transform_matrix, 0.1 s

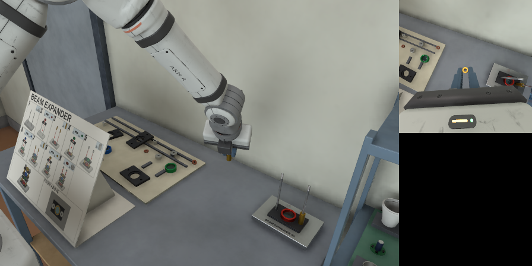R 653 -175 178, 47 24 -85, 44 -90 -1, 13. Base. Camera 93 -557 629, 65 57 -51, 66 -75 0
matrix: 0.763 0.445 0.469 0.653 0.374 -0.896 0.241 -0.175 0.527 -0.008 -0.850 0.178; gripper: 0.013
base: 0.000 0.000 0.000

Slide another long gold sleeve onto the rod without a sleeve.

matrix: 0.804 0.341 0.488 0.666 0.289 -0.940 0.181 -0.228 0.520 -0.005 -0.854 0.186; gripper: 0.000
